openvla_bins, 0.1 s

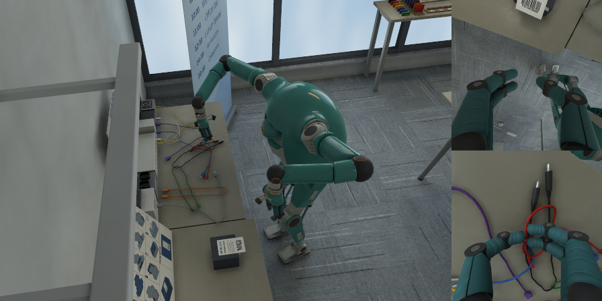R -111 -62 2305, 16 83 54, 48 41 -77, 2, tips 0 -11 129, 12 9 130, -12 8 130. L 191 250 1654, 2 70 72, -40 -65 64, 30, tips 0 24 145, 12 -23 146, -12 -23 146. Base. Camera 2312, -5 -73 -69

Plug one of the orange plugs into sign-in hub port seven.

128 128 128 129 128 128 40 128 128 128 128 128 128 128 128 128 128 128 128 128 128 128 61 128 128 128 128 128 128 128 128 128 128 128 128
